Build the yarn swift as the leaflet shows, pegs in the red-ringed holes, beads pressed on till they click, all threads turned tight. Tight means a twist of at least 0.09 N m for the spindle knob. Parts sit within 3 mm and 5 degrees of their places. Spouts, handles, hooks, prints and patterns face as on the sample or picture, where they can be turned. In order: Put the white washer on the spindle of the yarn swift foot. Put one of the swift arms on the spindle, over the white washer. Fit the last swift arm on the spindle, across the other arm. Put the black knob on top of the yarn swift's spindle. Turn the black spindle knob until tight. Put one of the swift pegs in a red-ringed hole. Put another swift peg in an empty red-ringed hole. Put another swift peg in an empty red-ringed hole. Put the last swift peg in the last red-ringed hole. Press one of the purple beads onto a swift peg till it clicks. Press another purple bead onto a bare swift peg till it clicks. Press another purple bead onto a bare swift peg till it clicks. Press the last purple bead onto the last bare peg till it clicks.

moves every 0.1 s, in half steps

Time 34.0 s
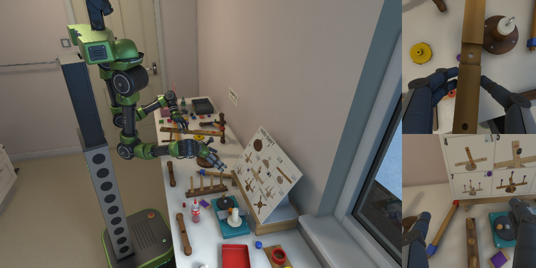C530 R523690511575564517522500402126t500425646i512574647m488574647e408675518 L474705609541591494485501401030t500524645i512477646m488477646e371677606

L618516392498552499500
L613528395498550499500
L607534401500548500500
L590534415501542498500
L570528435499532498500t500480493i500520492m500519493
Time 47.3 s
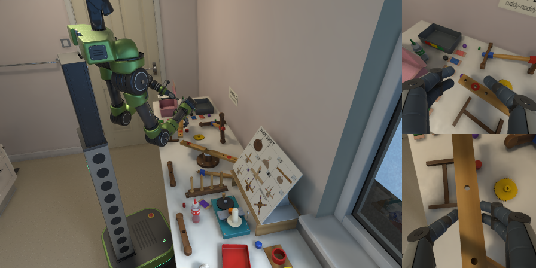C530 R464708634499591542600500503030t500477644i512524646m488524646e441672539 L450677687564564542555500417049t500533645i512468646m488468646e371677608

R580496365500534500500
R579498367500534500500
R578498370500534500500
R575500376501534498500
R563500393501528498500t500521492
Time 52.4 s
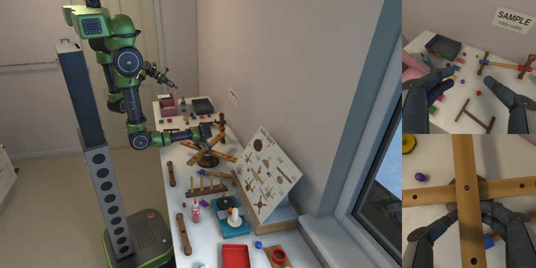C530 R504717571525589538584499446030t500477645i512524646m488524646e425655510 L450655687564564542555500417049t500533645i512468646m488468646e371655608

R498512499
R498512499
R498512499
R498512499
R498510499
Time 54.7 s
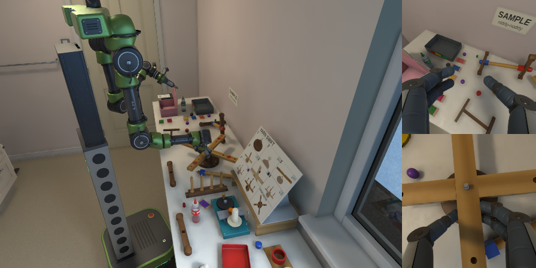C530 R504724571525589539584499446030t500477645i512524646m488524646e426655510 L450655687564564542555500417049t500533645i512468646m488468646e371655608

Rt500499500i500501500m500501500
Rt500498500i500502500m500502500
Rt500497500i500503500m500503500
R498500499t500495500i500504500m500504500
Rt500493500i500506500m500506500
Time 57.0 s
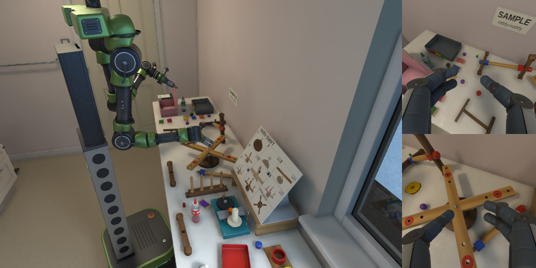C530 R509695561553568551570500428049t500466646i512532646m488532646e406653508 L450655687564564542555500417038t500528645i512474647m488473646e371655608

hold
R501492496503502497500
hold
hold
hold
hold
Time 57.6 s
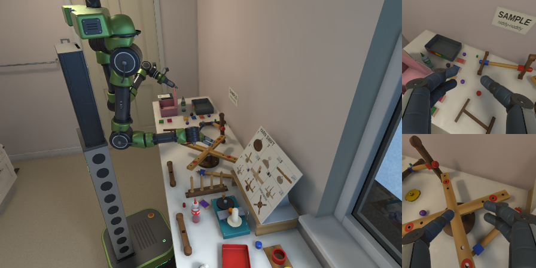C530 R509693560556564552568500426049t500466646i512532646m488532646e404653508 L450655687564564542555500417038t500528645i512473647m488473646e371655608

hold
hold
R499500498 L496498499
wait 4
B500503493
B500508482
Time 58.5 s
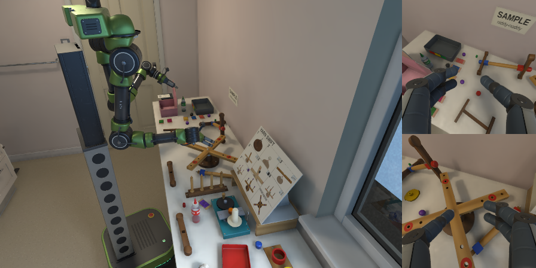C530 R509693558557564551567500426049t500466646i512532646m488532646e404653508 L451655687564564542554501416038t500528645i512473647m488473646e371655608

B500514468
B500519456
B500524445
B500527437
B501530431
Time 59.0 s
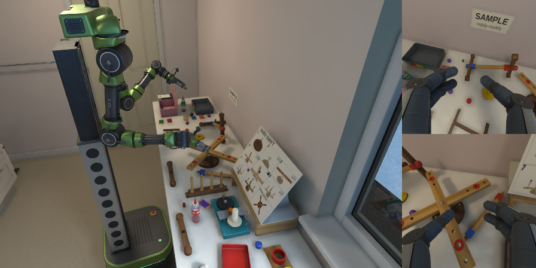C530 R503693544566564539551500414049t500466646i512532646m488532646e392653514 L471655681571564528537500407038t500528645i512473647m488473646e376655618

L498500500 B501531427
B501532424
R500500500 B501532425
B501531428
B501528434
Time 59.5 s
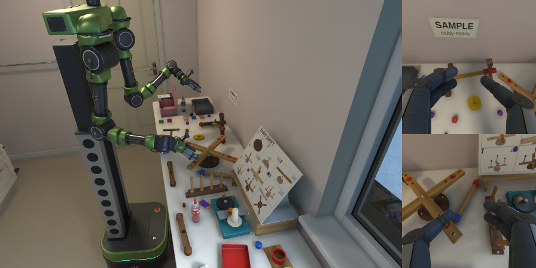C530 R490693526574564520526500403049t500466646i512532646m488532646e375653528 L497655667576564508510500400038t500528645i512473647m488473646e389655632

B501524442
B500520452
B500516463
B500511475
B500505488
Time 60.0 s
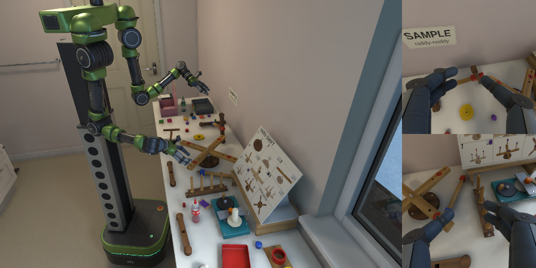C530 R482693519576564509511500401049t500466646i512532646m488532646e367653538 L509655657576564497495500400038t500528645i512473647m488473646e398655639

hold
hold
hold
hold
hold
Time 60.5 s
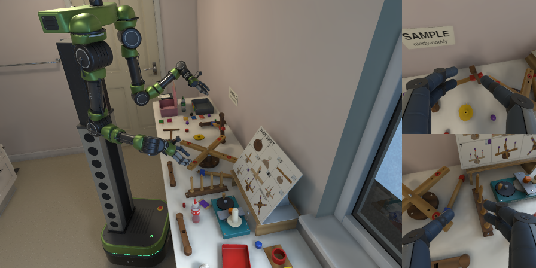C530 R482693518576564509511500401049t500466646i512532646m488532646e367653538 L509655656576564497495501400038t500528645i512473647m488473646e398655639

hold
L492510514510500498500
L486520526523502494500
L479536542539504490500
L473546555551504488500
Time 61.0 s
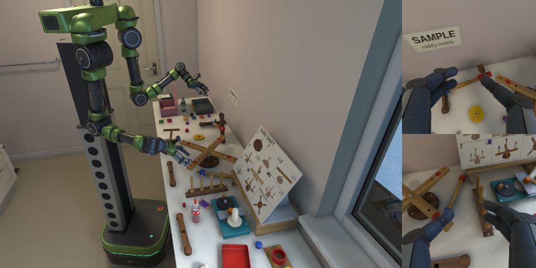C530 R482693518576564509511500401049t500466646i512532646m488532646e367653538 L507659661579561505494515401038t500528645i512473647m488473646e396655637

L471556564560506488500
L469560571562508490500
L470562573564514493500
L470560573565518497500
L471560572564520500500
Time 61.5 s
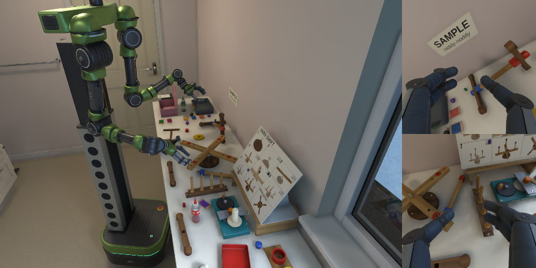C530 R482693518576564509511500401049t500466646i512532646m488532646e367653538 L502671677584550522488557418038t500528645i512473647m488473646e388655632

L471558571563522504500
L473558570562526507500
L473556570562528511500
L472554568559532514500
L474552567556534518500
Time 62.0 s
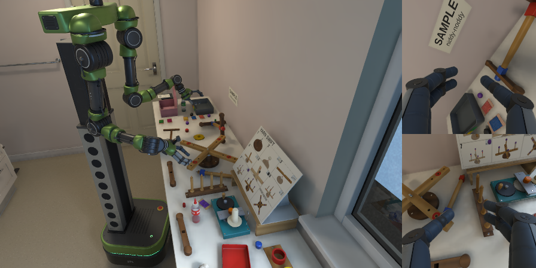C530 R482693518576564509511500401049t500466646i512532646m488532646e367653538 L496683691586544526471584454038t500528645i512473647m488473646e387655631

L474552567553536521500
L476550567551536524500
L476548567548538525500
L475548565545540528500
L475546565542542531500
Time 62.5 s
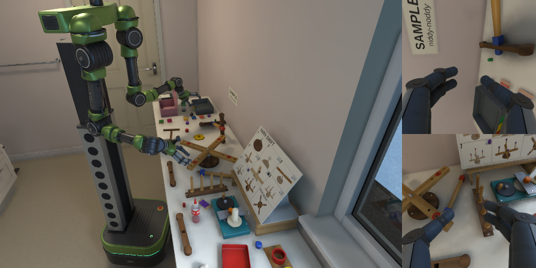C530 R482693518576564509511500401049t500466646i512532646m488532646e367653538 L492694705584551518449586497038t500528645i512473647m488473646e392655634

L476546562540542534500
L478544562539542535500
L478546562537544535500
L478544562533544537500
L478542562530546540500
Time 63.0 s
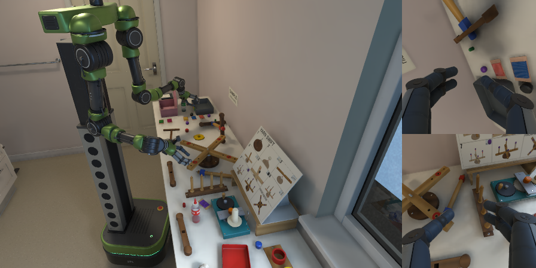C530 R482693518576564509511500401049t500466646i512532646m488532646e367653538 L487704718574567508435567536038t500528645i512473647m488473646e400655642

L479542559526546542500
L481540558525546544500
L480540556525546544500
L482540556523546545500
L482540556520546544500
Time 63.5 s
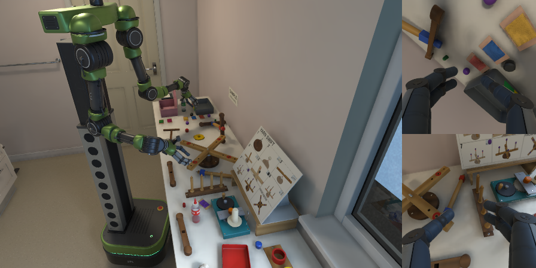C530 R482693518576564509511500401049t500466646i512532646m488532646e367653538 L483714730550586500437537568038t500528645i512473647m488473646e409653652

L483540553517544545500
L483538553514544548500
L483538553512544549500
L483536551512544549500
L484536549510542545500
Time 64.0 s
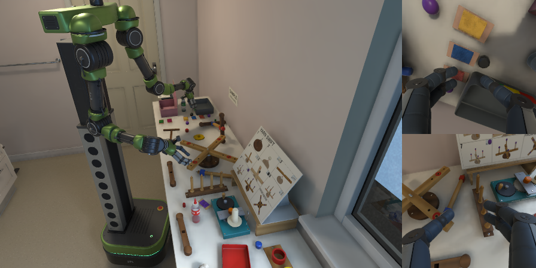C530 R482693518576564509511500401049t500466646i512532646m488532646e367653538 L479723742518598497455511588038t500528645i512473647m488473646e420648664

L487530541510536539500
L490522531507528531500
L492512518505518519500
hold
hold
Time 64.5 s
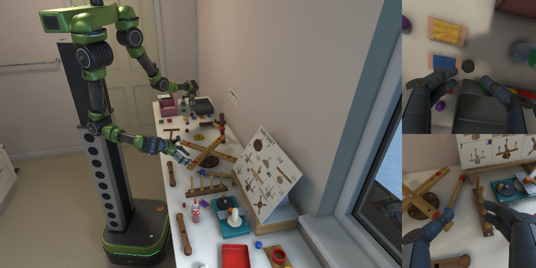C530 R482693519576564509511500401049t500466646i512532646m488532646e367653538 L477727747500600500469500595038t500528645i512473647m488473646e427644671

hold
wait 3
L500498496
hold
hold
hold
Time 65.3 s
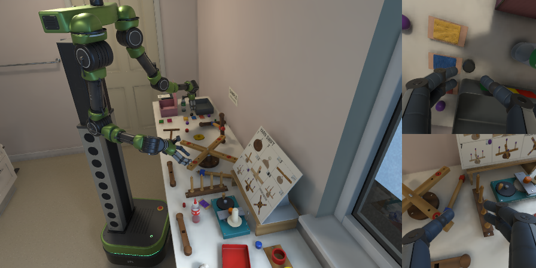C530 R482693518576564509511500401049t500466646i512532646m488532646e367653538 L478727747500600500469500595038t500528645i512473647m488473646e427644671

hold
L493518498
L491536499
L491552499
L494556500502500499500
L496550500
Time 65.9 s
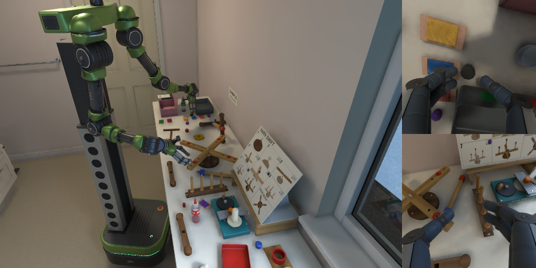C530 R482693518576564509511500401049t500466646i512532646m488532646e367653538 L477735747500600500468500595038t500528645i512473647m488473646e429642673

L497538499
L497522497
hold
hold
hold
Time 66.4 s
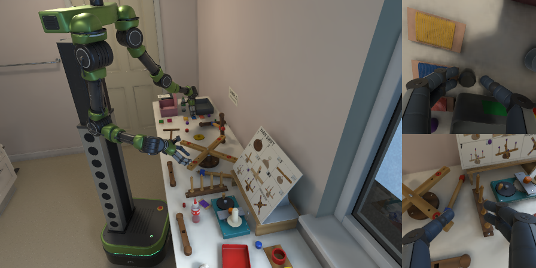C530 R482693518576564509511500401049t500466646i512532646m488532646e367653538 L476740747500600500468500595037t500528645i512474646m488473646e431640676

Lt500496500i500504500m500504500
Li500505500
Lt500496500m500504500
Lt500496500i500505500m500504500
Lt500496500i500505500m500504500
